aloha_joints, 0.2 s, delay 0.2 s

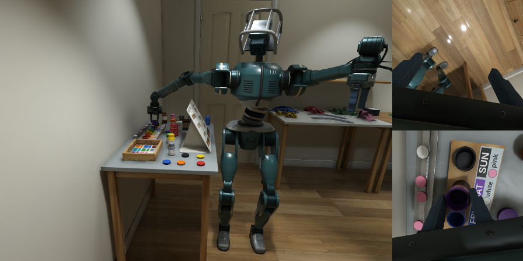R joints 91 144 -127 55 -85 54 -107, -280 -710 860, -24 -12 -96, -37 93 -2, 38. L joints 110 41 -95 75 102 -102 -100, 533 270 1161, 0 1 -100, 71 -71 0, 110. Torso joints 444. Base. Camera 1358 -257 1299, -95 -7 -29, -8 100 2
[1.923, 0.722, -1.656, 1.316, 1.784, -1.782, -1.754, 1.00, 1.588, 2.514, -2.217, 0.968, -1.481, 0.934, -1.862, 0.35, 0.444, 0.000, 0.000, 0.000]

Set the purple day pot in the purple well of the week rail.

[1.923, 0.722, -1.656, 1.317, 1.784, -1.782, -1.753, 1.00, 1.634, 2.504, -2.255, 0.921, -1.492, 0.918, -1.875, 0.32, 0.444, 0.000, 0.000, 0.000]
